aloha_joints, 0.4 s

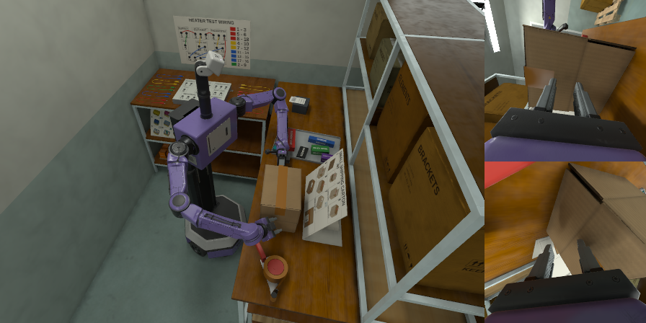R joints 77 50 101 68 -25 -78 -22, 634 -210 115, 15 79 -59, -79 45 41, 46. L joints 88 70 59 122 68 -31 -73, 480 98 119, 48 -88 -1, 0 1 -100, 35. Torso joints 783. Base. Camera 927 -859 1276, -42 56 -72, 81 59 -1
[1.540, 1.222, 1.038, 2.124, 1.188, -0.534, -1.274, 0.37, 1.343, 0.867, 1.760, 1.187, -0.437, -1.359, -0.380, 0.49, 0.783, 0.000, 0.000, 0.000]

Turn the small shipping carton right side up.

[1.541, 1.222, 1.038, 2.124, 1.187, -0.534, -1.273, 0.37, 1.345, 0.875, 1.758, 1.203, -0.440, -1.352, -0.376, 0.49, 0.783, 0.000, 0.000, 0.000]
